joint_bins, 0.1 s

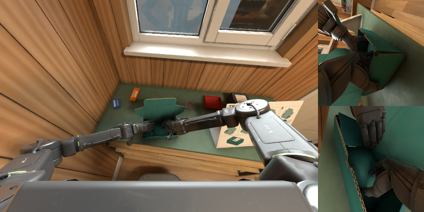R joints 66 28 -122 94 16 -34 78, 430 -51 17, -5 -3 -100, 78 62 -6, 39, tips 12 14 104, 18 65 106, 4 65 105, -10 65 102, -23 67 92. L joints 33 43 -81 101 13 -24 -14, 444 77 48, 59 4 -81, -6 100 0, 47, tips 12 -9 104, 18 -68 105, 4 -69 106, -10 -69 102, -23 -71 92. Torso joints 820. Base. Head 0 54. Camera 123 0 721, 59 0 -81, 0 -100 0

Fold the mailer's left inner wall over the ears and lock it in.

128 128 128 128 128 128 128 136 128 128 128 128 128 128 128 128 128 128 128 128 128 128 128 128 128 128 128 128 128 128 147 128 128 128 128 128 128 128 128 128 128 128 128 128 128 128 128 128 128 128 128 128
